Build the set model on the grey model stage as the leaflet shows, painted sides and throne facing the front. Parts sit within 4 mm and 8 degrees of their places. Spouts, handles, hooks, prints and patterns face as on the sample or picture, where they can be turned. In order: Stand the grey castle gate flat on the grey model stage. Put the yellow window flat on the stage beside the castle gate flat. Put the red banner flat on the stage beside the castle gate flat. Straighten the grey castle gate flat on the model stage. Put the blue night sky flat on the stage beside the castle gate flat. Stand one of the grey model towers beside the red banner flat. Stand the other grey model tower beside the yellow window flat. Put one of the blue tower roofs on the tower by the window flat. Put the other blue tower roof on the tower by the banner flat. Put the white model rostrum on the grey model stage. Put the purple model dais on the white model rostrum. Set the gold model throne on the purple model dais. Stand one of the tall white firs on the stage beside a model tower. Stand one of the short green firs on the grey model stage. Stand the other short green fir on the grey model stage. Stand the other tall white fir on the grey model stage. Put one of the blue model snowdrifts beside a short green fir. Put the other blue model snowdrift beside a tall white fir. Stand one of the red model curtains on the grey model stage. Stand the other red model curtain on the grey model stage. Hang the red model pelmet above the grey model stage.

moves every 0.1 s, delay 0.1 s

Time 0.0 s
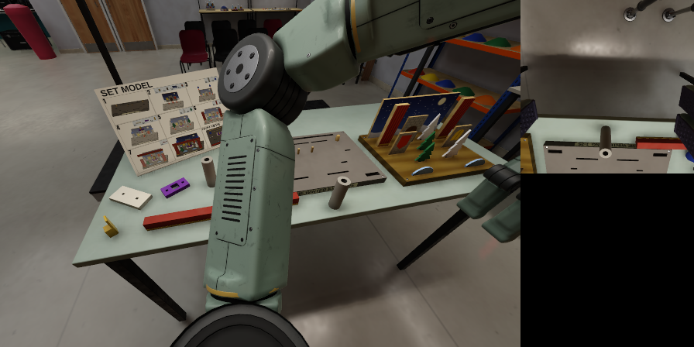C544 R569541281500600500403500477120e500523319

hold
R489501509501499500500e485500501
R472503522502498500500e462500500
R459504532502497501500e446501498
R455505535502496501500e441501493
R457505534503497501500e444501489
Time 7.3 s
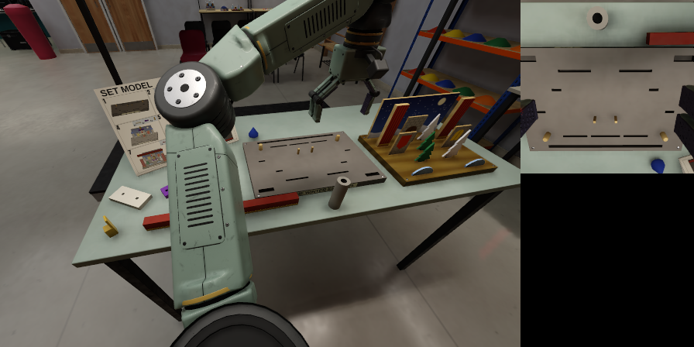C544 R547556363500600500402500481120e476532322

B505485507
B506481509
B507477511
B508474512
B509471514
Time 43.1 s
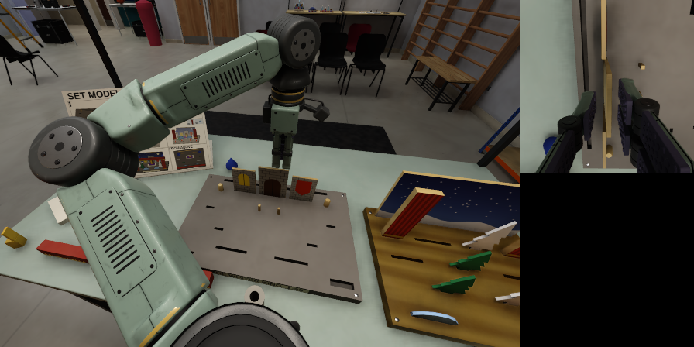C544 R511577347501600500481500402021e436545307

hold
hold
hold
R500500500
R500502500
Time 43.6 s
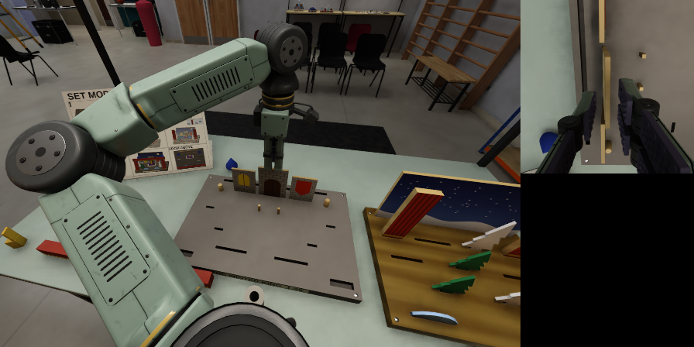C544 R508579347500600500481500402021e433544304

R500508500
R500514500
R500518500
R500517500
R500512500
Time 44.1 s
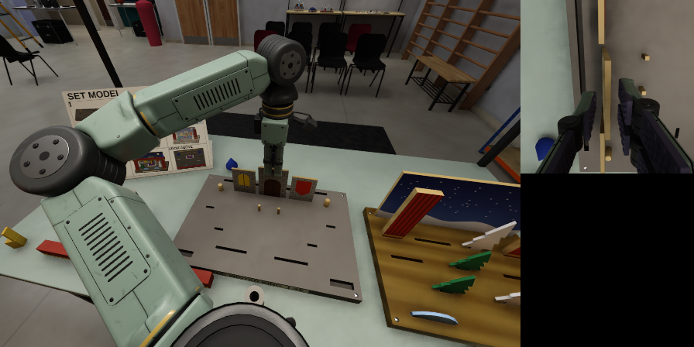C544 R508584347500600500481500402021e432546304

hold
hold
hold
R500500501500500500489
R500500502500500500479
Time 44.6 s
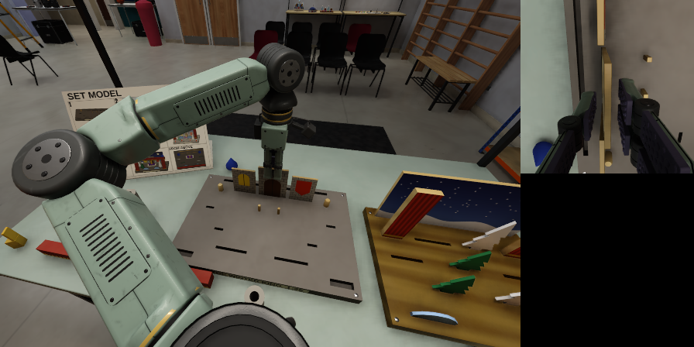C544 R508586347500600500481500402021e431548304

R501500503
R501500503
R500500502
R500500502
hold
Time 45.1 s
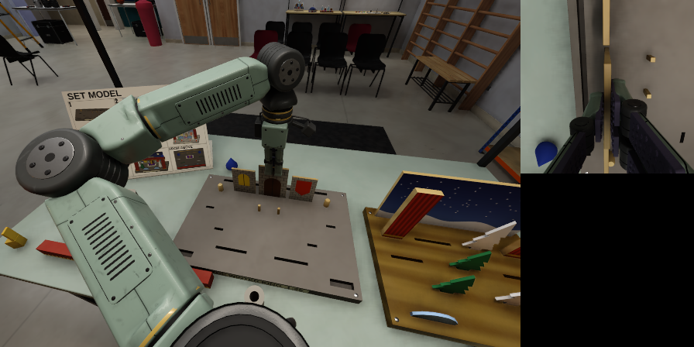C544 R508586348500600500481500402005e432548305

hold
hold
R500500500500500500510
R500500500500500500507
hold
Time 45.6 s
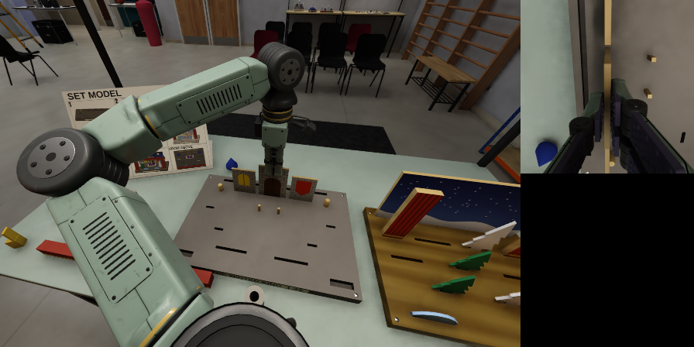C544 R508586349500600500481500402009e432548305

hold
hold
hold
R502480500
R508463498
R525463494
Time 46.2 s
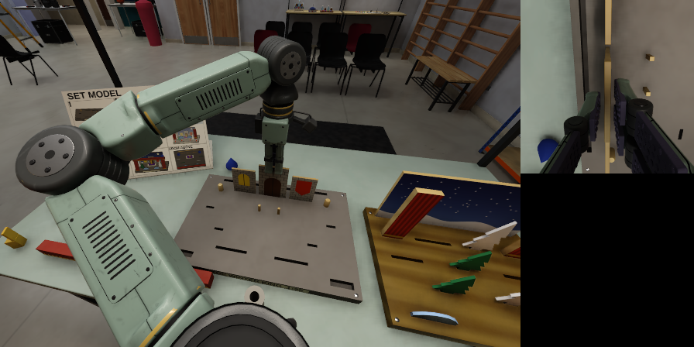C544 R508581349500600500481500402013e433547305

R542477490500500500511
R553487489
R555490488
R553491487
R553490488
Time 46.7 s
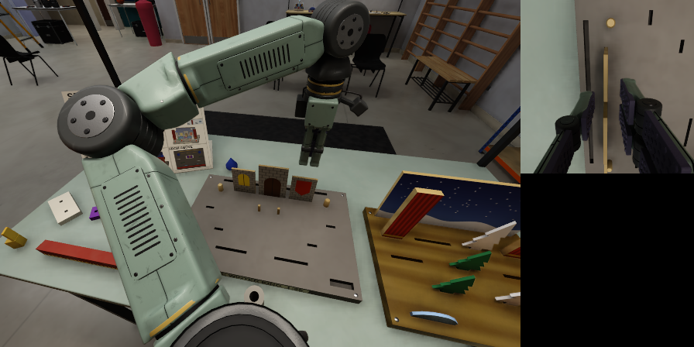C544 R531571343500600500481500402024e448536312

R554491488500500500500e545498522
R554491488e547501521
R554491488e548496515
R552490487
R554490487e551497510
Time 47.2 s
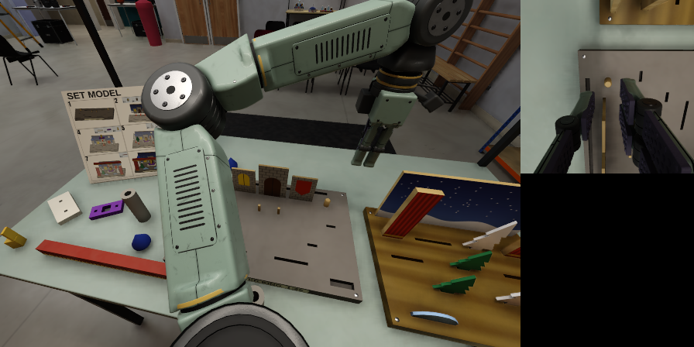C544 R559566337499600500481500402024e472532321

R554493488e553505511
R555497488e554504506
R554499487e552500499
R555500487
R555501488
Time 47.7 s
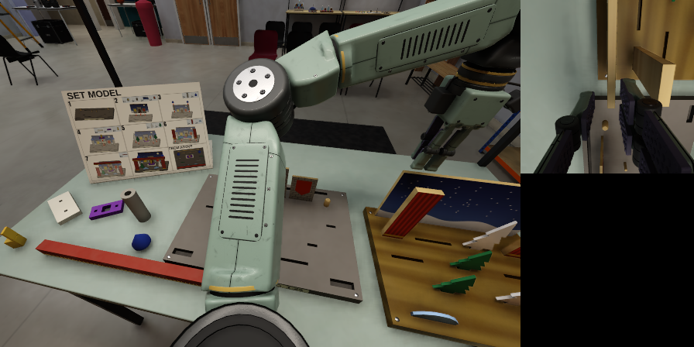C544 R587563330499600499481499402024e499531324

R556502488
R553503488
R550509488
R544518490
R527530495
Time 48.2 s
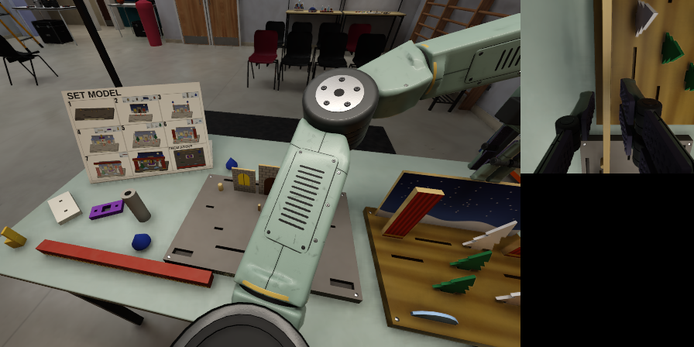C544 R614566324499600499481499402024e527533318

R510535499
R500525501
R499509501
hold
hold
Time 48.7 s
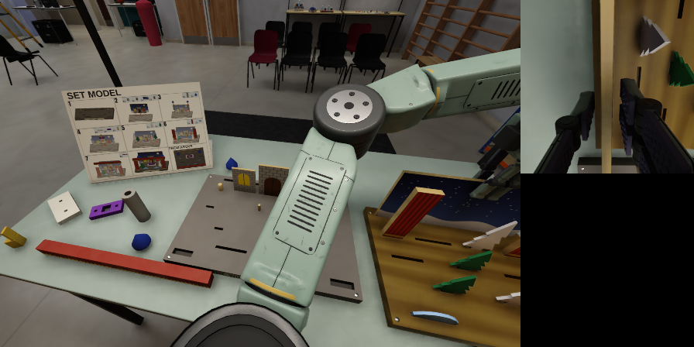C544 R619577323500600500481500402024e531538319

R499501501500500500476
hold
R500500500
hold
hold
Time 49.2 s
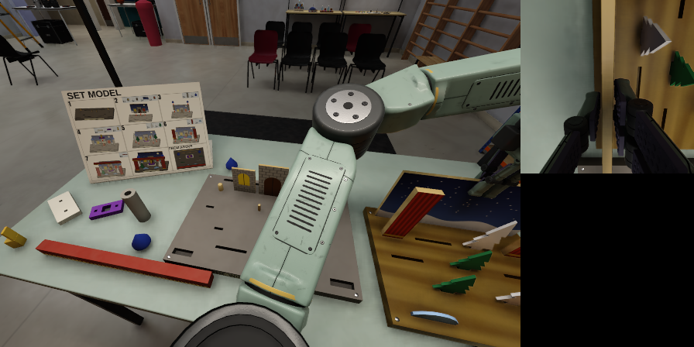C544 R619577323500600500481500402009e531538319

hold
hold
hold
hold
hold
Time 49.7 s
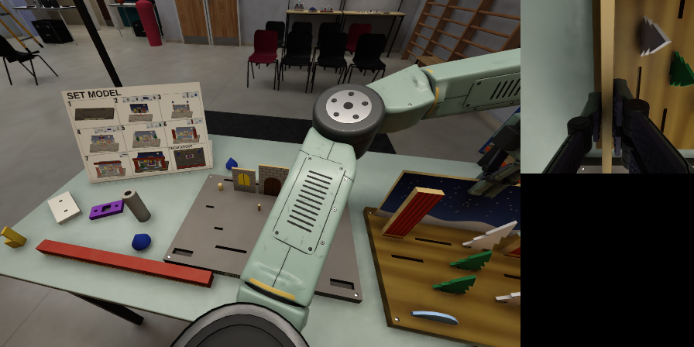C544 R619577323500600500481500402008e531538319

R500490500
R499478501
R493466505
R485463512
R471474522
R459490529
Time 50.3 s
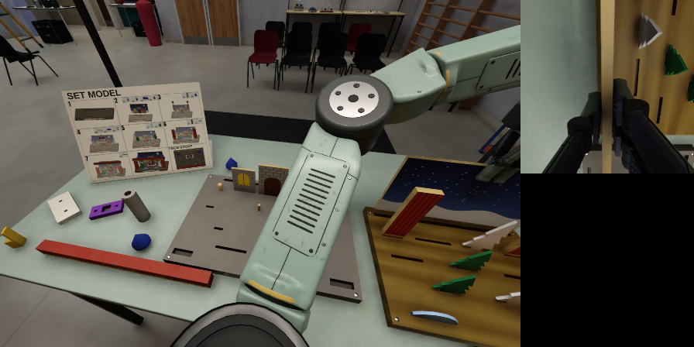C544 R616566325500600500481500402008e531534317

R452500530
R449501527
R448501523
R446501521
R446501518
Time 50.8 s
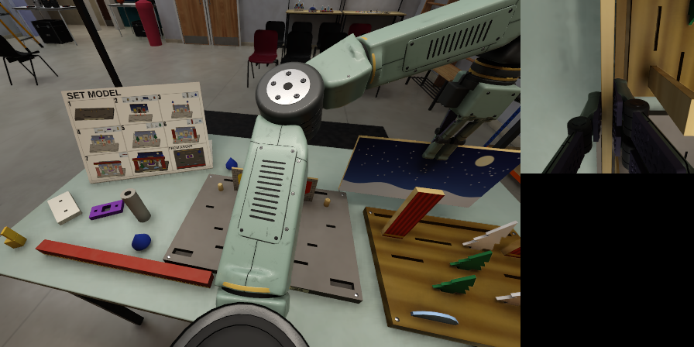C544 R592564339500600500481500402008e508532324

R447501515
R446500512
R444500511
R444500510
R443501510
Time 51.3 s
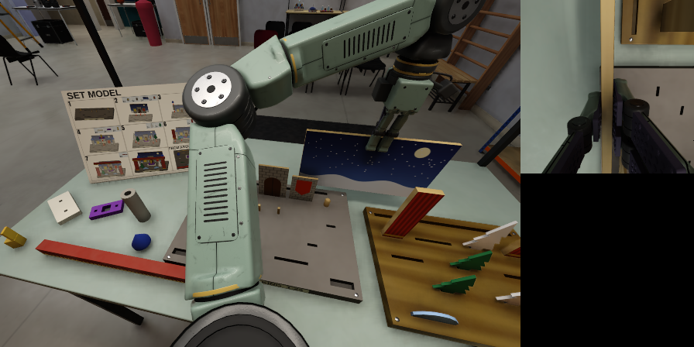C544 R564564347501600500481500402008e482534324

R444501509
R444501509
R444501510
R445500510
R444500511
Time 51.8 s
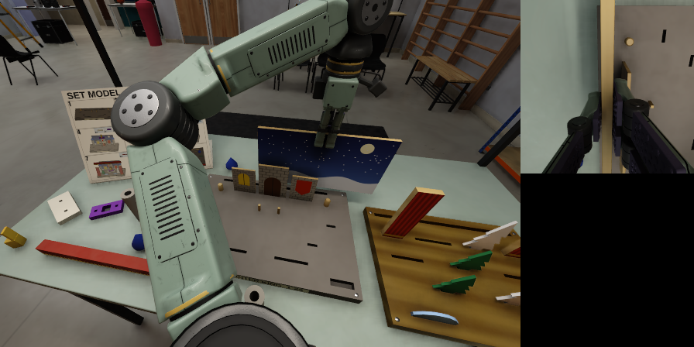C544 R535565352500600500481500402008e458538319

R447502512e466504480
R458511511e472500480
R470519508e478503485
R485515504
hold
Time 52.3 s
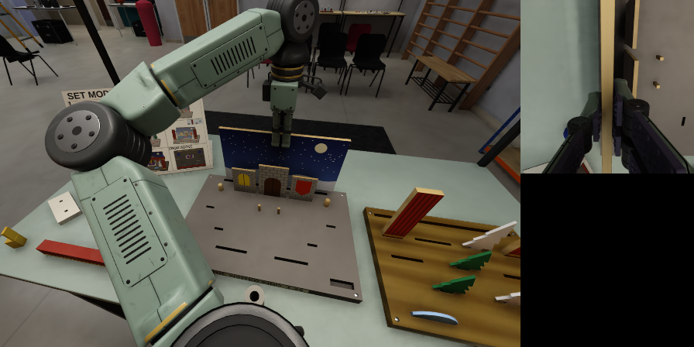C544 R511570357500600500481500402008e441541310

R500499500
hold
hold
R500501500
R500503500
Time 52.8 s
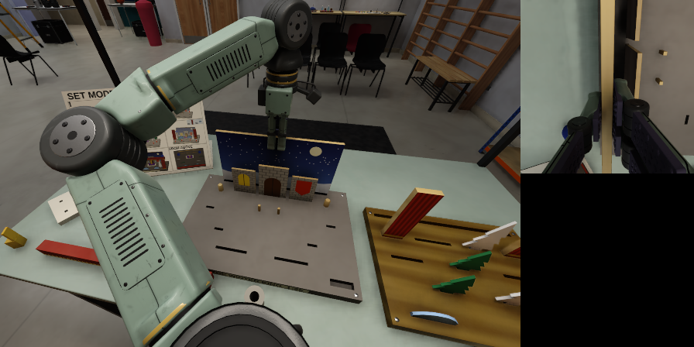C544 R510572358500600500481500402008e440542309

R500505500
R500504500
R500504499
R500504499
hold
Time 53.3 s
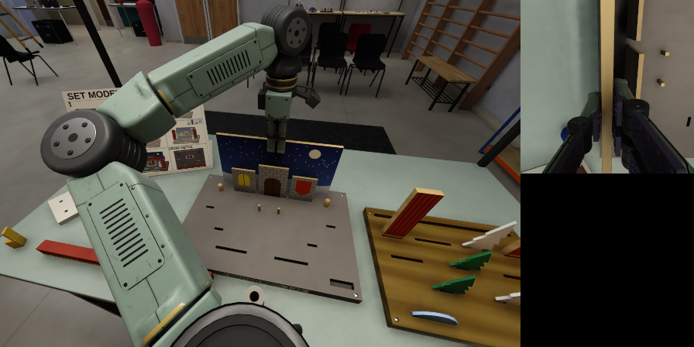C544 R510574358500600500481500402008e440543309

hold
R500499500
hold
R500500500
R500503500
R500507500
R500506500
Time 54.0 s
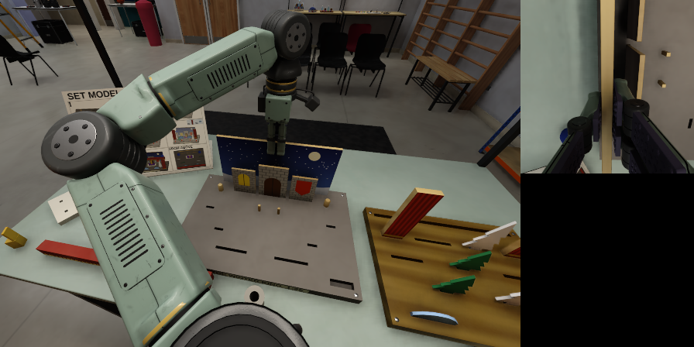C544 R510576358500600500481500402008e439544309

hold
hold
R500500500500500500510
R500500500500500500508
hold
hold
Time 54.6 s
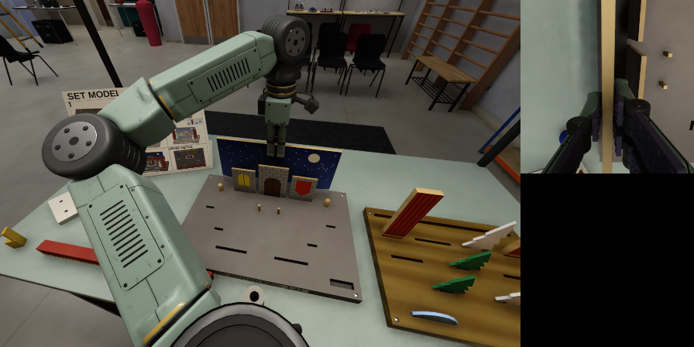C544 R510577358500600500481500402012e439545310

hold
hold
hold
hold
hold
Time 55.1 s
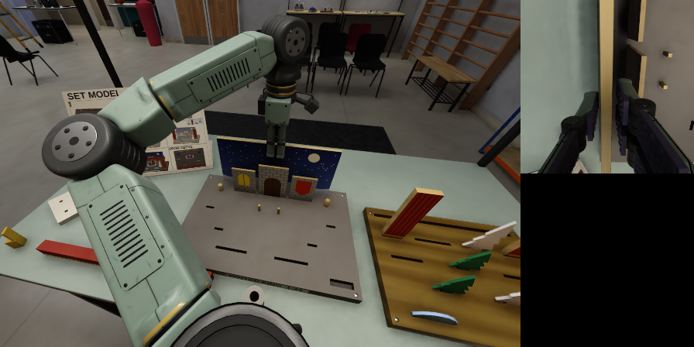C544 R510577358500600500481500402016e439545310

hold
R500483500
R500466500500500500535
R501460500
R501466500
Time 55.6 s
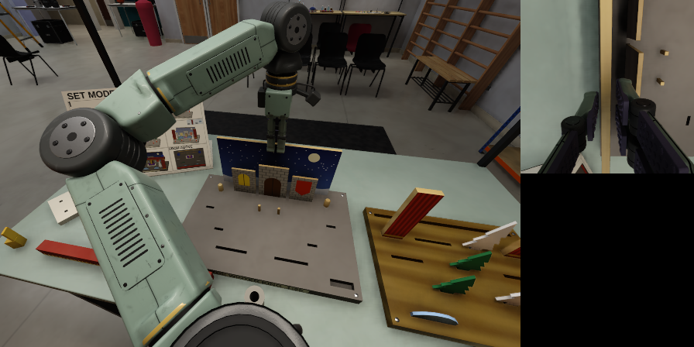C544 R509571358500600500481500402017e440541309

R500480500
hold
hold
hold
R500500500
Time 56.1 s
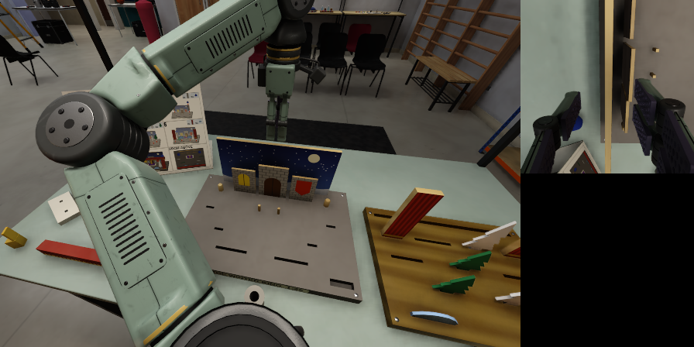C544 R510561358500600500481500402051e443537309

hold
hold
hold
hold
B500502500
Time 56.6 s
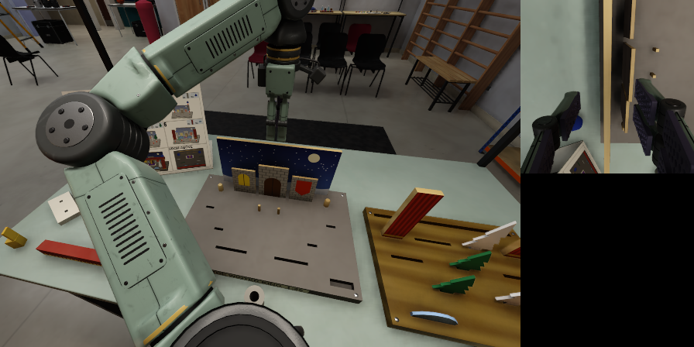C544 R510561358500600500481500402051e443537309

B498506500
B496513500
B494520500
B493526500
B491532501
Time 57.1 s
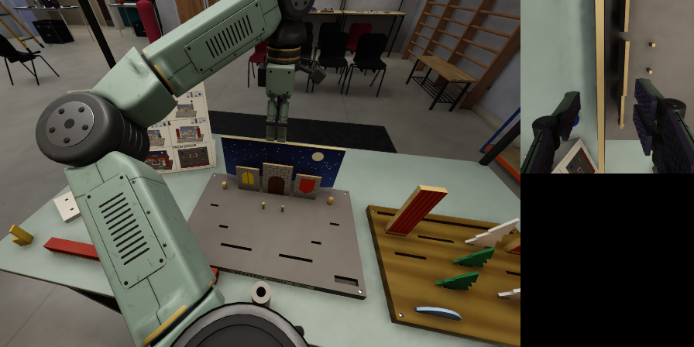C544 R510561358500600500481500402051e443537309

B490536501
B489539500
B488542500
B488543500
B488542501
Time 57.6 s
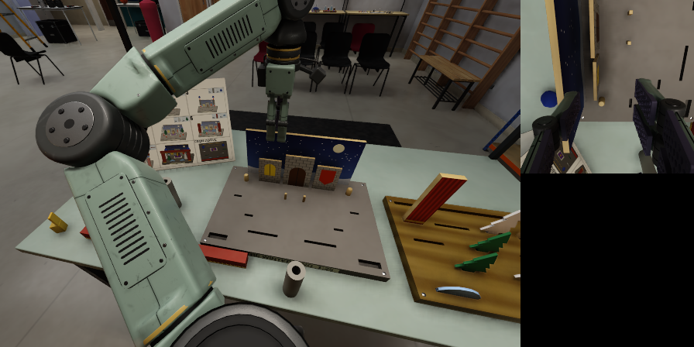C544 R510561358500600500481500402051e443537309

B489540501
B489539501
B490536500
B491531500
B493525500
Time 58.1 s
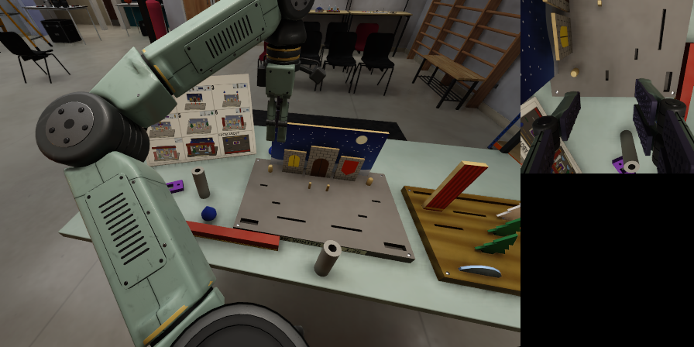C544 R510561358500600500481500402051e443537309

B495519500
B497512500
hold
hold
hold
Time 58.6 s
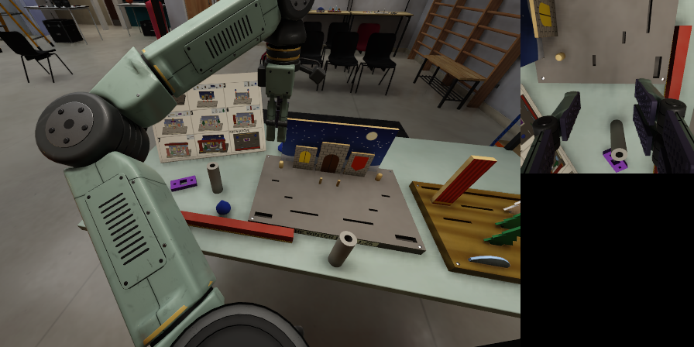C544 R510561358500600500481500402051e443537309

hold
hold
R512507481500495500500
R524514462500490500500
R530517451500488500500
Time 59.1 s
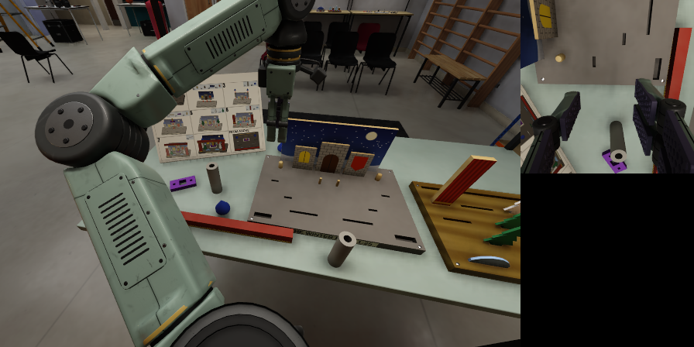C544 R511562355500600500483500401051e443537308

R529517452500487500500
R530518452499487500500
R530518452499487499500e505496502
R530517452499487499500e509504510
R530518451499487499500e514511518
